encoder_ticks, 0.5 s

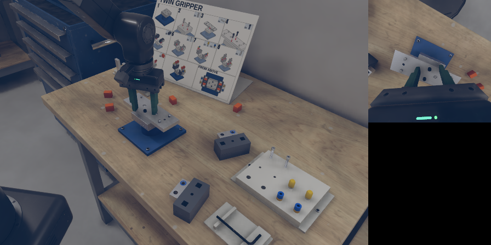R joints 19 43 95 0 43 169, 476 -214 901, 0 0 -100, 13 99 0, 49. Torso joints 494. Base. Camera -166 -437 1386, 77 13 -63, 16 -99 -1
2266,2534,3124,2048,2535,3966,49,494,0,0,2048

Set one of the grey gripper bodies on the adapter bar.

2266,2534,3124,2048,2537,3966,106,494,0,0,2048
